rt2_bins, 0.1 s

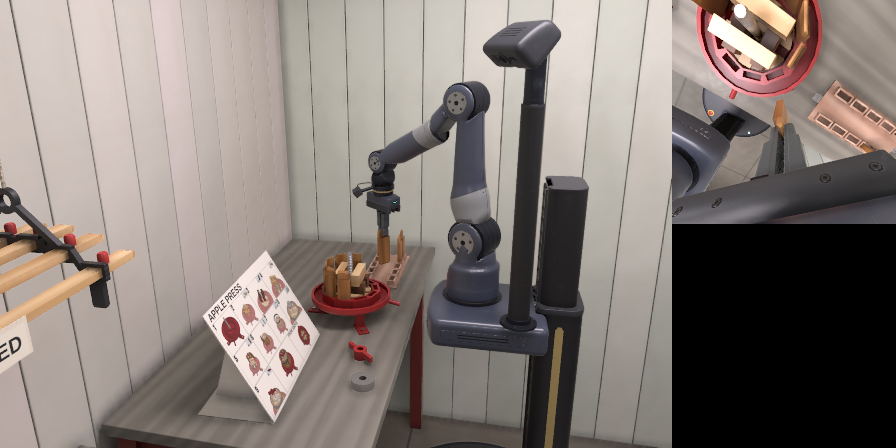R 342 -157 244, 0 -1 -100, 76 -65 1, 5. Base. Camera 20 1513 817, 26 -92 -31, -96 -26 -3

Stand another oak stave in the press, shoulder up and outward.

0 131 149 134 128 128 121 255 128 128 128
